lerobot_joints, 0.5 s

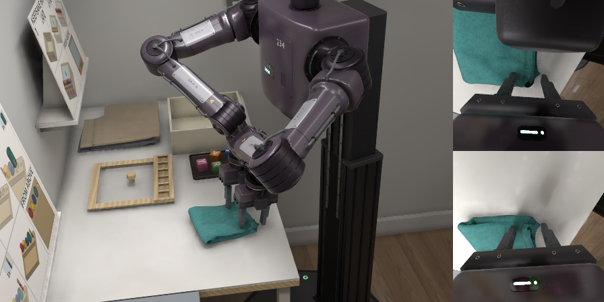R joints 76 15 -121 121 -62 -37 104, 247 -25 23, 12 9 -99, -99 6 -11, 54. L joints 72 30 -118 125 -60 -40 84, 253 74 24, 11 -9 -99, -99 6 -11, 54. Torso joints 787. Base. Camera 827 1320 1096, -32 -79 -52, -91 41 -5
{"right_j1.pos": 76.2, "right_j2.pos": 14.6, "right_j3.pos": -121.1, "right_j4.pos": 120.6, "right_j5.pos": -61.9, "right_j6.pos": -36.5, "right_j7.pos": 104.4, "right_grip.pos": 49, "left_j1.pos": 72.0, "left_j2.pos": 30.4, "left_j3.pos": -117.9, "left_j4.pos": 125.3, "left_j5.pos": -60.4, "left_j6.pos": -40.0, "left_j7.pos": 83.9, "left_grip.pos": 49, "t1.pos": 787.3, "forward.pos": 0.0, "left.pos": 0.0, "turn_left.pos": 0.0}

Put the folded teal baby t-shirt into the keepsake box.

{"right_j1.pos": 75.3, "right_j2.pos": 14.7, "right_j3.pos": -121.8, "right_j4.pos": 119.6, "right_j5.pos": -60.7, "right_j6.pos": -37.1, "right_j7.pos": 102.9, "right_grip.pos": 49, "left_j1.pos": 71.1, "left_j2.pos": 30.4, "left_j3.pos": -118.5, "left_j4.pos": 124.1, "left_j5.pos": -58.9, "left_j6.pos": -40.6, "left_j7.pos": 82.2, "left_grip.pos": 49, "t1.pos": 787.1, "forward.pos": 0.0, "left.pos": -0.1, "turn_left.pos": 0.0}
